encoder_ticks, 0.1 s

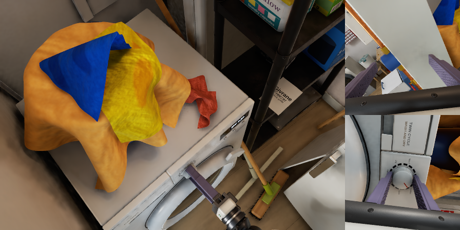R joints -13 21 -45 96 -103 -45 -153, 448 -115 779, 100 7 -1, 1 -3 100, 51. L joints 12 66 63 144 -90 91 3, 364 347 1276, 95 -18 -24, -27 -86 -43, 128. Torso joints 358. Camera 239 -13 1756, 38 -17 -91, -60 -79 -11
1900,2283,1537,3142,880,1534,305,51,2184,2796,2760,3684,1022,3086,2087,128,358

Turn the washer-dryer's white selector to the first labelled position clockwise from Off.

1899,2281,1541,3142,876,1529,290,87,2184,2796,2761,3685,1023,3087,2087,128,358
